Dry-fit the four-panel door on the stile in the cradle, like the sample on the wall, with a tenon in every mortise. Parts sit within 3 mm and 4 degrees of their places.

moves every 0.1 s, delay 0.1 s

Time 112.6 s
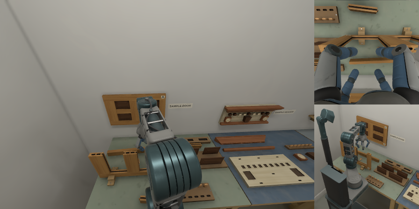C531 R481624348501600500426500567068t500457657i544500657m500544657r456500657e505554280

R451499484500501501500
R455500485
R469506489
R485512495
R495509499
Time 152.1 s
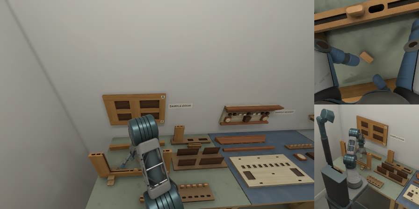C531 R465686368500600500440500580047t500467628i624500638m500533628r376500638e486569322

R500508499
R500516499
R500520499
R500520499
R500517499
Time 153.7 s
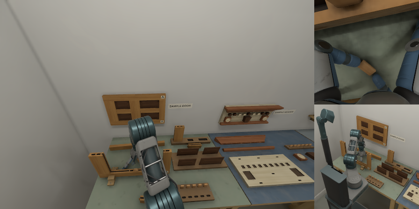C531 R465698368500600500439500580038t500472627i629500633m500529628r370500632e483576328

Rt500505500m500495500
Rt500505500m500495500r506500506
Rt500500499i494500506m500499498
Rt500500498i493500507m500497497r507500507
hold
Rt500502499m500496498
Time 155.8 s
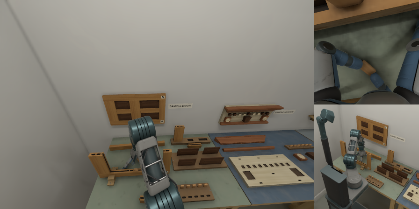C531 R465698368500600500439500579030t500476626i629500633m500525626r371500633e483575328

R500495499
R500492499i494500506m500498499r506500506
R500491500i494500506r506500506
R500491500i493500506r507500506
R500490500i493500506r507500506
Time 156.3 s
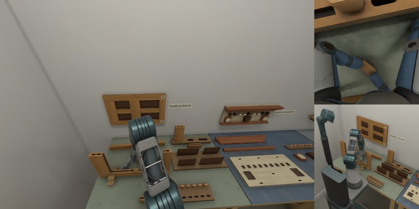C531 R465694367500600500439500579030t500476626i622500640m500525627r378500640e484573326

R500490500i493500505r507500505
R500491500i493500505r507500505
R500492500i493500505r507500505
R500495500i493500505r507500505
Ri493500505r507500505
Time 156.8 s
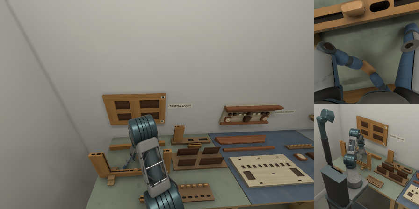C531 R465689367500600500439500579030t500476626i612500648m500525627r388500648e485571324

Ri494500504m500497499r507500504
Ri497500502r504500502
R500498500
R500490500t500502499m500497498r503500501
R501481500
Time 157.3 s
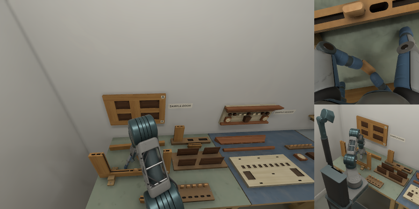C531 R465688367500600500439500579030t500476627i606500652m500524628r395500652e486570323

R501474500
R500470500
R500467499
R500468496500501500500
R501475484500504500500
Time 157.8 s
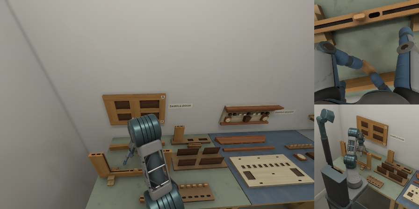C531 R465673367500600500439500579030t500476627i606500652m500525628r398500653e490563314

R501484471500506500500e502488469
R501492462499508500500
R500497457499509499500
R501500456500509499500
R501500456500509500500
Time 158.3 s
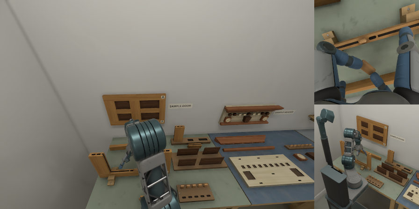C531 R465667349500600500450500587030t500476627i606500652m500525628r398500653e491557296

R502500455499509500500
R501501456499509500500
R499503456499510499500
R496506457500510499500e498499468
R491511459500510500500e491501471
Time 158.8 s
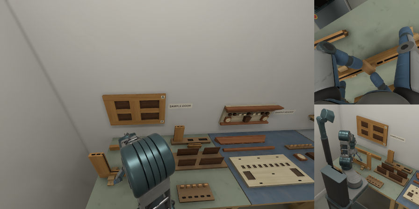C531 R465668326500600500467500594030t500476627i606500652m500525628r398500653e493555278

R487516461499509500500e486502476
R485520464499509500500e482505483
R483522466500509500500e481507486
R481523467500509500500e482507490
R482523468500509500500e483506497
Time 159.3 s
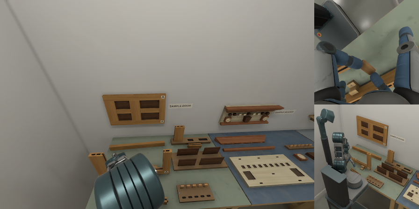C531 R456679304500600500486500599030t500476627i606500652m500525628r398500653e484557269

R484522473500508500500e483505503
R488522479500506500500e482506506
R493520487
R497517494500501501500
R499510499
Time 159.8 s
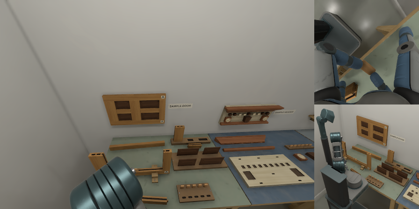C531 R451690294501600500495500600030t500476627i606500652m500524628r398500653e475561272

hold
R501500500
hold
hold
R500500500
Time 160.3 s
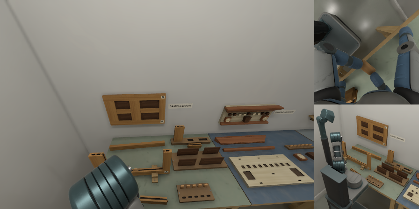C531 R451691294500600500495500600030t500476627i606500652m500525628r398500653e474562273

Rt500502500i501500499m500497497r496500498
Ri502500499
Ri503500498r496500498
Ri503500498r496500498
Rt500502498r496500498
Ri502500499m500497498r496500498
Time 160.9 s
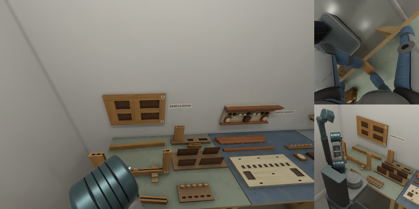C531 R450691294500600500495500600030t500476628i609500650m500524627r393500651e474562273

Ri502500498r496500497
Rr496500497
hold
hold
Ri504500497r496500497
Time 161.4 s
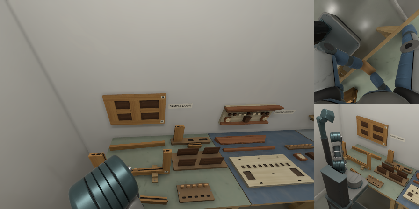C531 R450691294500600500495500600030t500476627i611500648m500524627r388500647e474562273

hold
Ri504500497r496500497
Ri504500497r496500497
Ri504500497r496500497
Ri504500497r496500497
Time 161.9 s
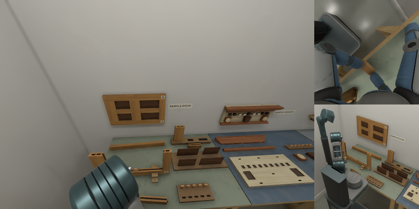C531 R450691294500600500495500600030t500476627i616500644m500524627r382500643e474562273

Ri504500497r496500497
hold
hold
Ri504500497r499500499
Rr499500499
hold
Ri501500499r499500499
Ri501500499r499500499
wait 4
R500506500
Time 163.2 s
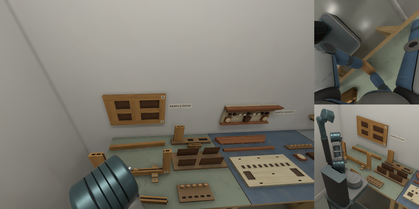C531 R450691294500600500495500600030t500476627i624500638m500524627r377500639e474562273

R499511500
R499512501
R500509501
R500507500
R500506500
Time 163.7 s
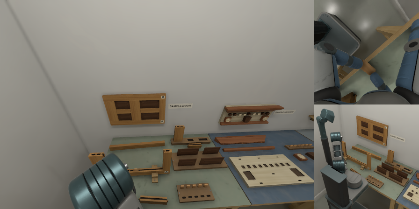C531 R450697294500600500495500600030t500476627i625500637m500524627r376500638e470565276

R500505500i501500499r499500499
R500504500i501500499m500498499r499500499
Ri501500499
Ri501500499
Rt500501499m500498499r501500501
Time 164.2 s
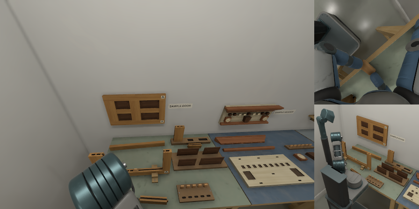C531 R450697294500600500495500600030t500476627i629500633m500525627r372500634e470565277

Rm500499500
Rt500499500i499500501m500501500r500500501
Rt500497500m500504500
Rt500494501m500506500
Rt500492501i497500503m500509500
Ri496500504m500506500r505500504
Ri495500505m500503500r506500505
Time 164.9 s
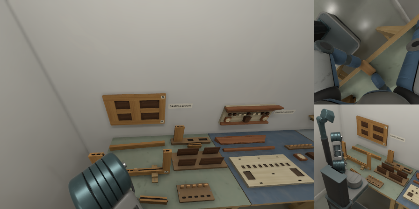C531 R450698294500600500495500600044t500469628i629500633m500531627r371500633e470565277

Ri495500505r506500506
Ri494500506r507500507
Ri494500506r507500507
Ri493500507
Ri491500508r507500506
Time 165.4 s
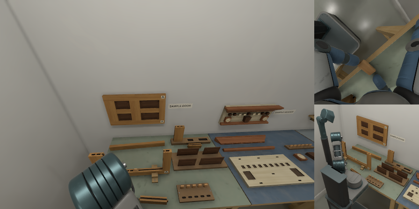C531 R450697294500600500495500600047t500467628i628500634m500533627r373500635e470565277

Rr506500506
Rr507500506
R500499500i490500509r509500508
R501496500i491500508
R501494499i491500508r509500508
R500492499
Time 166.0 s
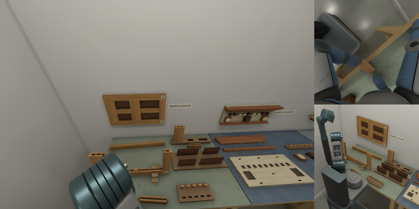C531 R450696294500600500495500600047t500467628i622500640m500533627r378500640e471564276

R500486500i495500504
R500478500i503500497r497500498
R501469500i506500495r494500495
R500465500i507500494r494500495
R500470500
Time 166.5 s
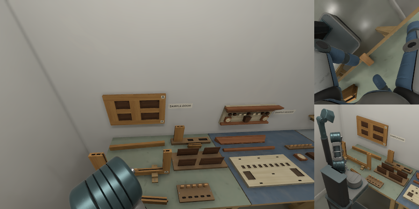C531 R450684294499600500495500600047t500467628i621500641m500533627r379500641e481558267

R500479500r498500498
R500489500
hold
hold
hold
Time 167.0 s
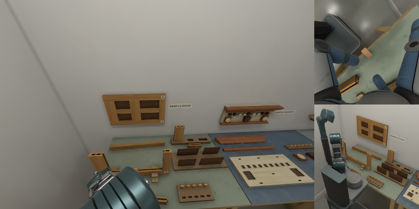C531 R450677294500600500495500600047t500467628i624500638m500533627r376500638e485556264

Rt500498504m500502504
Rt500487517m500514518
Rt500468528m500536530
Rt500451524m500549526
Rt500454512m500543515
Rm500527503
